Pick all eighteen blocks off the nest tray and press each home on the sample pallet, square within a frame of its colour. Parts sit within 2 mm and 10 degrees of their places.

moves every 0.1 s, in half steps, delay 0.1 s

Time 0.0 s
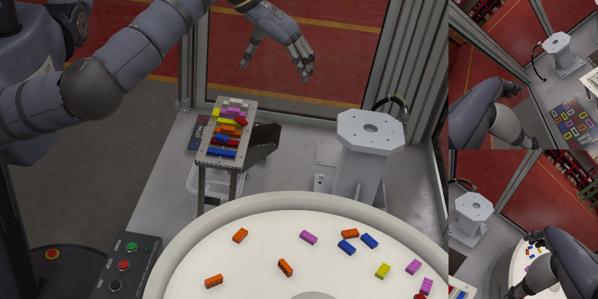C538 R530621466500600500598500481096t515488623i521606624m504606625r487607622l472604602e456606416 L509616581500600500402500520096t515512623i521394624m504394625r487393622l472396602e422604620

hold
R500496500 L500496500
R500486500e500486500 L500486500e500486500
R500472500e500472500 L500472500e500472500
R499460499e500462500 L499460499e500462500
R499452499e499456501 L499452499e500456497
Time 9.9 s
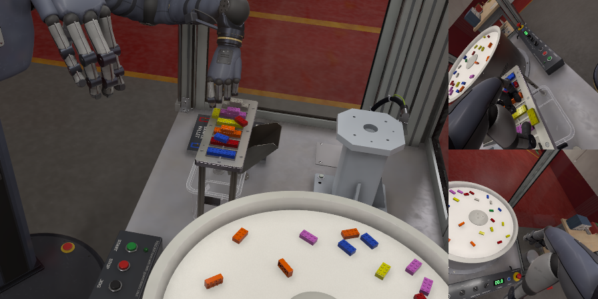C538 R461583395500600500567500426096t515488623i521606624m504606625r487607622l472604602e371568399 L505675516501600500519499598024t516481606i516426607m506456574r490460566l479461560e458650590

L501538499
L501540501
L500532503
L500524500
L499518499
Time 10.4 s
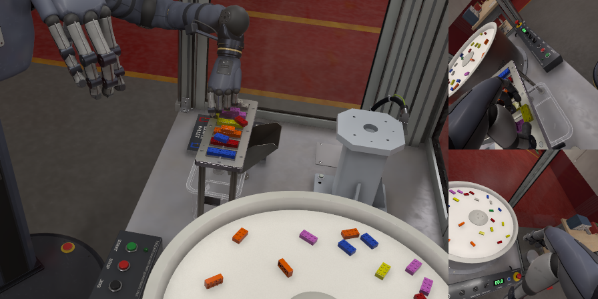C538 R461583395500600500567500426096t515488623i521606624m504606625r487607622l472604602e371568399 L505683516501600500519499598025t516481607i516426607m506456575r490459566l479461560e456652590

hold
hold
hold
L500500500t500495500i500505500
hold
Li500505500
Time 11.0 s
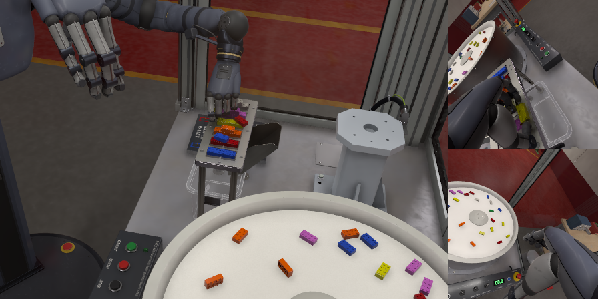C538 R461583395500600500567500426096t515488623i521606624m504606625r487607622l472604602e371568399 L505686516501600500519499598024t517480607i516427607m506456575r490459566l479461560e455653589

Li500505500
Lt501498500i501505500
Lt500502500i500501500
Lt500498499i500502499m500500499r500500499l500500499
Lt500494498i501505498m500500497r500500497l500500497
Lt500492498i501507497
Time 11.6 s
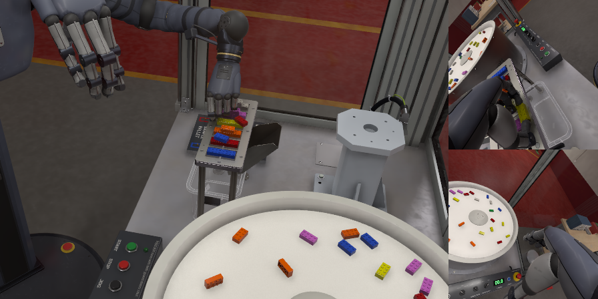C538 R461583395500600500567500426096t515488623i521606624m504606625r487607622l472604602e371568399 L505686516501600500519499598018t517477607i517433608m506456574r490459566l479461560e455653589

Lm500500497r500500497l501500497
Lt501491497i502509496m500500497r500500497l501500497
Lm500500497
Lm500500497r500500497l500500498
Lm500500497l500500498
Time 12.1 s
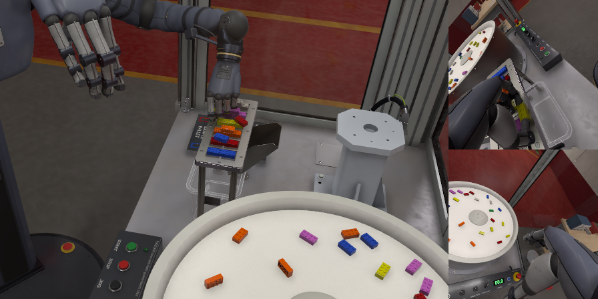C538 R461583395500600500567500426096t515488623i521606624m504606625r487607622l472604602e371568399 L505685516501600500519499598016t517475607i518433608m506456569r491460561l480461555e455653589

Lm500500497r499500497l500500498
hold
Lm500500497r500499498l500499499
hold
L500496500
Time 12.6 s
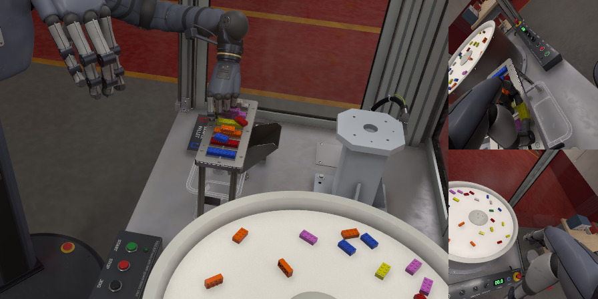C538 R461583395500600500567500426096t515488623i521606624m504606625r487607622l472604602e371568399 L505685516501600500519499598016t517475607i518433608m506456564r490459557l479460552e455653589

L500490500m500499499r499499499l500499499
L500480500
L500472500
L500466500r500498499l500499500
L499462499
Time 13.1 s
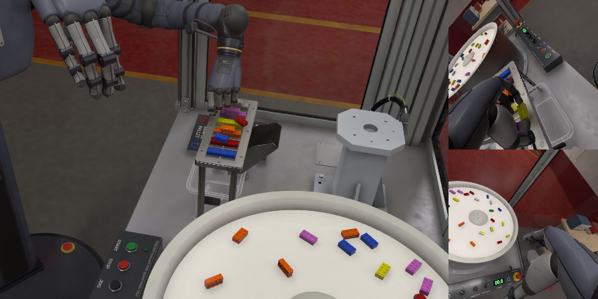C538 R461583395500600500567500426096t515488623i521606624m504606625r487607622l472604602e371568399 L505681516501600500519499598016t517475607i518433608m506455563r490458556l478459551e456652590

L499470499
L500486500
hold
hold
L502498507500492500500
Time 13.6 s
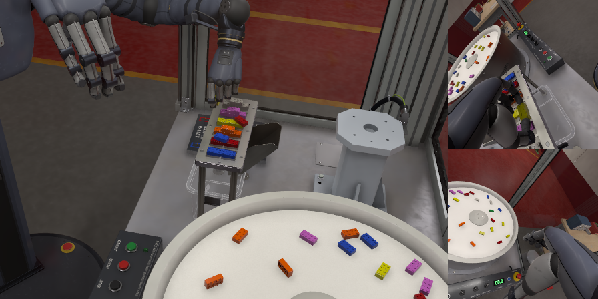C538 R461583395500600500567500426096t515488623i521606624m504606625r487607622l472604602e371568399 L505676516501600500519499598016t517475607i518433608m506455563r490457556l478458551e458650590

L504494517500484500500
L508490536500474500500
L514486556500468500500
L519486571500464500500
L520490577503464500500
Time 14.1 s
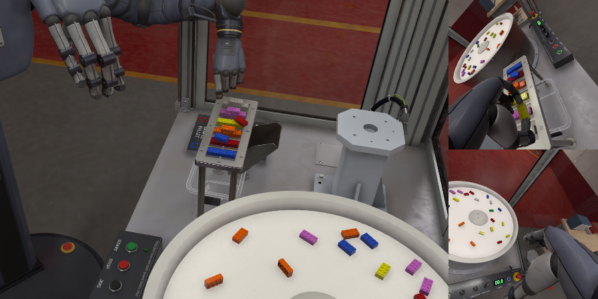C538 R461583395500600500567500426096t515488623i521606624m504606625r487607622l472604602e371568399 L508674525501600500499500600016t517475607i518433608m506455563r490457556l478458551e452653592

L521498578503464500500
L523504577503464500500
L524512575501464501500
L524518572501464499500
L524526570501464499500
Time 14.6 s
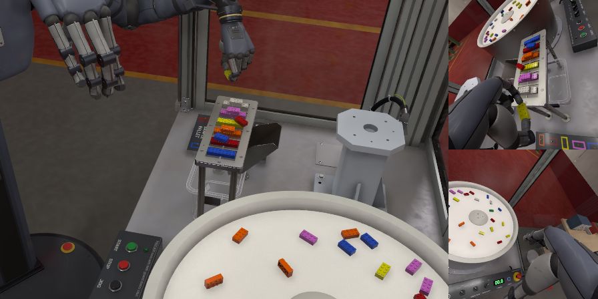C538 R461583395500600500567500426096t515488623i521606624m504606625r487607622l472604602e371568399 L514674546500600501465499594016t517475607i518433608m506455563r490457556l478458551e442656595

L523532564501464499500
L524540560501464501500
L523546555501464501500
L522554550500464500500
L522558547501464499500
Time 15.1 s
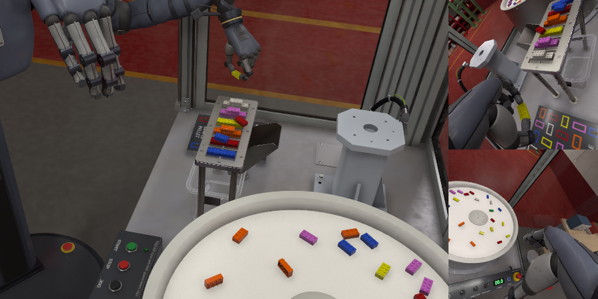C538 R461583395500600500567500426096t515488623i521606624m504606625r487607622l472604602e371568399 L520685562499600501436498577016t517475607i518433608m506455563r490457556l478458551e435660595

L522564544500464500500
L522570538500466500500
L523574534500466500500
L521580530500464500500
L521582524500464500500
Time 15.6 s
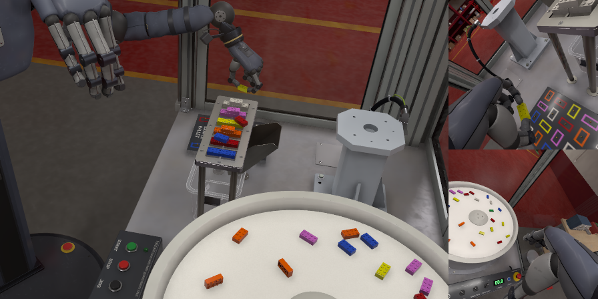C538 R461583395500600500567500426096t515488623i521606624m504606625r487607622l472604602e371568399 L527703573498600500415498552016t517475607i518433608m506455563r490457556l478458551e431666590

L519586520501464501500
L519586517501464501500
L518584513500464500500
L513572506500468500500
L507558504501474499500
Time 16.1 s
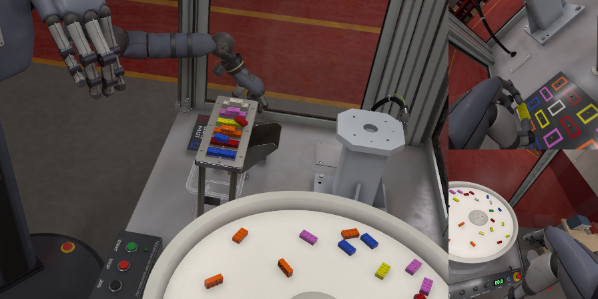C538 R461583395500600500567500426096t515488623i521606624m504606625r487607622l472604602e371568399 L532726578496600499402497522016t517475607i518433608m506455563r490457556l478458551e431673582

L503544500501486499500
L500536500
L500520500
L500508500
hold
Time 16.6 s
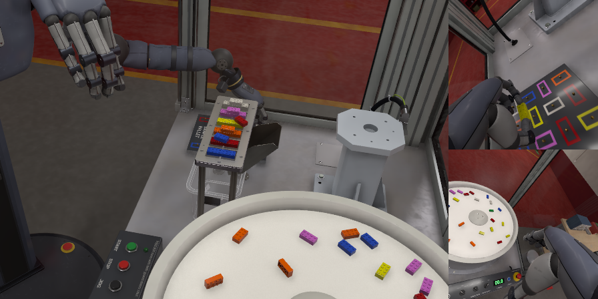C538 R461583395500600500567500426096t515488623i521606624m504606625r487607622l472604602e371568399 L532736578497600499401497513016t517475607i518433608m506455563r490457556l478458551e432676576

hold
L500498500500498500500
hold
L499508499497500500500
L496522499492504500500
L496532499490504499500
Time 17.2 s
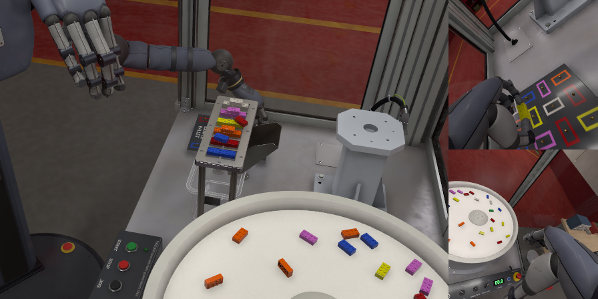C538 R461583395500600500567500426096t515488623i521606624m504606625r487607622l472604602e371568399 L532737578497600498401497513016t517475607i518433608m506455563r490457556l478458551e432677576

L499532501
L500526500
L500518500
L499512499
L499508499
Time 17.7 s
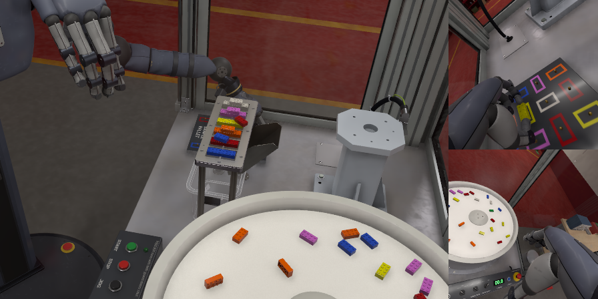C538 R461583395500600500567500426096t515488623i521606624m504606625r487607622l472604602e371568399 L532744578497600494401498515016t517475607i518433608m506455563r490457556l478458551e434677575

L500508500
L500510500
L500510500
L500510500
hold
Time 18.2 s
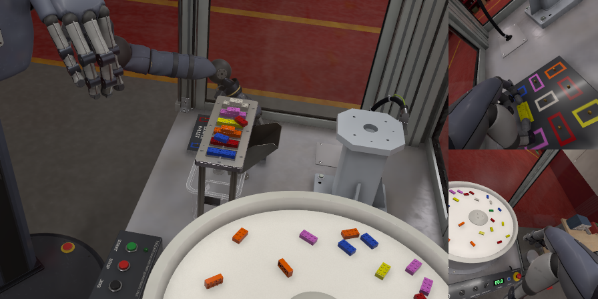C538 R460583395500600500567500426096t515488623i521606624m504606625r487607622l472604602e371568399 L532745578497600494401498514016t517475607i518433607m506455563r490457556l478458551e434677574

hold
hold
hold
L500504500t500494498i500507498
L500502500t500498499i500503499
L500500500t500501500i500499500
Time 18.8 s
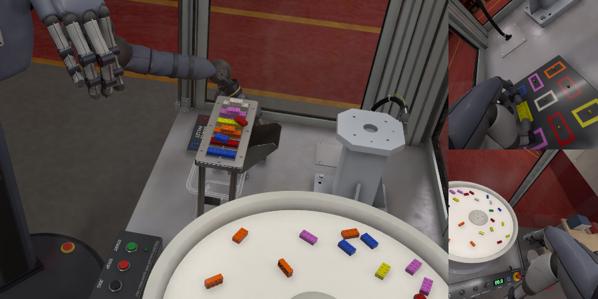C538 R460583395500600500567500426096t515488623i521606624m504606625r487607622l472604602e371568399 L532745578497600494401498514016t517475607i518433608m506455563r490457556l478458551e434677574

L500498500t500503500i500498500
Lt500504501i500497500
L500496500t500504500i500496500
L500488500m500501502r500501502l500501501
L499482501t499501500i499498500m500501506r500502503l501502503
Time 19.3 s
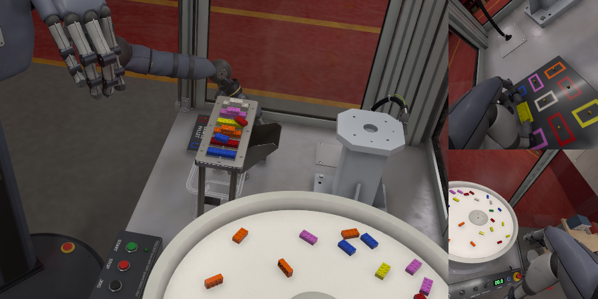C538 R461583395500600500567500426096t515488623i521606624m504606625r487607622l472604602e371568399 L532745578497600494401498514023t517479607i518428608m506455563r490457556l478458551e434677574

L499482504500500497500t499500500r500502507l501502506
L499486504498500496500m500500506r500500504l500500504
L500492503m500500506r500500503l500500502
Lr500500502l500500502
hold
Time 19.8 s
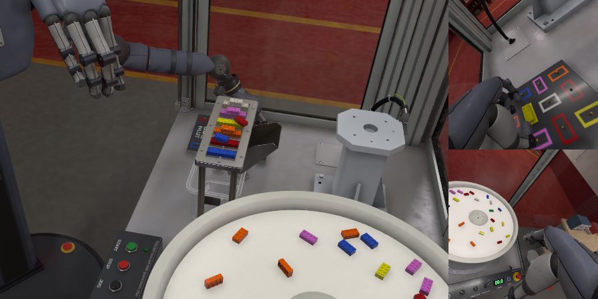C538 R461583395500600500567500426096t515488623i521606624m504606625r487607622l472604602e371568399 L532741579499600493401500514023t517480607i517427608m506456573r490459562l478460557e432677576

Lr500500502
Lt500495500i500504500r500501503l501501502
Li500505500r500501502
Lt501495500i501505500
Li501505500
L499502499i501505500
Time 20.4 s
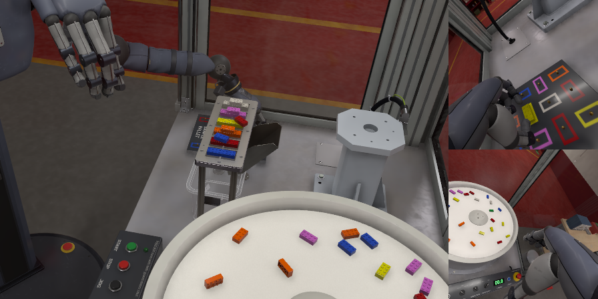C538 R461583395500600500567500426096t515488623i521606624m504606625r487607622l472604602e371568399 L532741579499600493401500514016t517475607i517432608m506456574r490460566l479461560e432677576

Lt500498500i500505500
Lt500497500i500505500
Lt500496500i500505500
Lt500496500i501505500
Lt500496500i500505500
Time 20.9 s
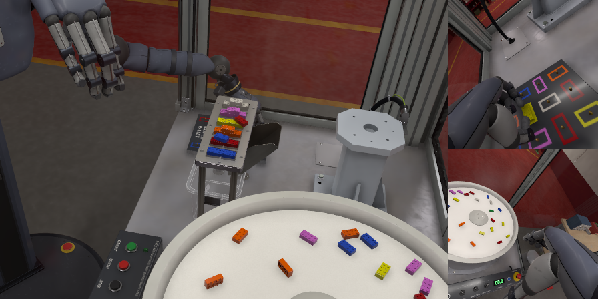C538 R461583395500600500567500426096t515488623i521606624m504606625r487607622l472604602e371568399 L532742579499600493401500514008t517471607i518439608m506456574r490460566l479461560e432677576

Lt500497500i500503500
L500502500t500497500
L500506500t500496500
L500508500
L500508500t500501499i500501499
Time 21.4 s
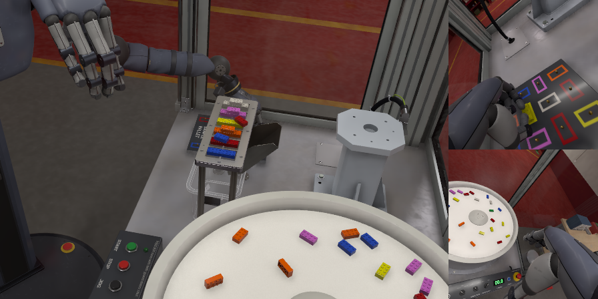C538 R461583395500600500567500426096t515488623i521606624m504606625r487607622l472604602e371568399 L532742579499600493401500514001t517465607i518443608m506456574r490460566l479461560e432677575

L500508500501500499500t501496497i501506497m500500499r500500499l500500499
L500508500t500498500i500501500m500500501r500500501l500499500
L499510501t501496498i501504498m500500499r500500499l500500499
L497510500t501490494i502509495m500500497r500500497l500500498
L497512500t502486491i503513492
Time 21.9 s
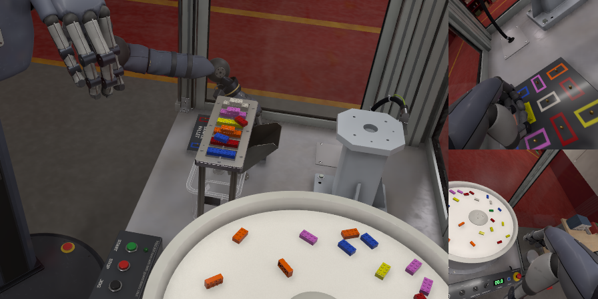C538 R460583395500600500567500426096t515488623i521606624m504606625r487607622l472604602e371568399 L532744579500600494401501514000t518462605i519447606m506457574r490460566l479461559e433677575

L499512501t501490495i501508496m500500497r500500497l501499497
Lt501493497i501505498m500500497r500500497
Lt500495498i500503499m500500497l501499498
Lt500497499i499501500m500500497r500500497l500500498
Lt500499500i499500501m500500497l500500498
